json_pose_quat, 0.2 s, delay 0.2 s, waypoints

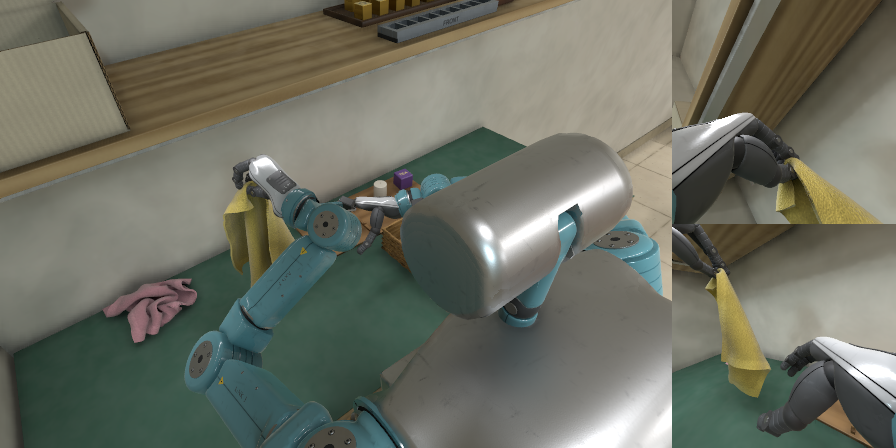R 528 -65 156, -8 79 -60, 94 26 21, 70, tips 15 4 124, 21 89 125, 4 89 125. L 578 115 359, 81 26 -53, -50 -16 -85, 0, tips 14 -36 125, 26 -49 125, 4 -50 126. Base. Camera -37 298 794, 64 -38 -66, -55 -83 -6
{"right": {"position": [0.528, -0.065, 0.156], "rotation": [0.290, -0.506, -0.738, -0.340], "gripper": 0.070, "thumb": [0.015, 0.004, 0.124], "index": [0.021, 0.089, 0.125], "middle": [0.004, 0.089, 0.125]}, "left": {"position": [0.578, 0.115, 0.359], "rotation": [0.393, -0.707, 0.514, -0.284], "gripper": 0.000, "thumb": [0.014, -0.036, 0.125], "index": [0.026, -0.049, 0.125], "middle": [0.004, -0.050, 0.126]}, "base": [0.000, 0.000, 0.000]}

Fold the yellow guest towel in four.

{"left": {"position": [0.577, 0.115, 0.360], "rotation": [0.393, -0.707, 0.515, -0.285], "thumb": [0.017, -0.060, 0.117], "index": [0.019, -0.035, 0.119], "middle": [0.004, -0.042, 0.122]}}
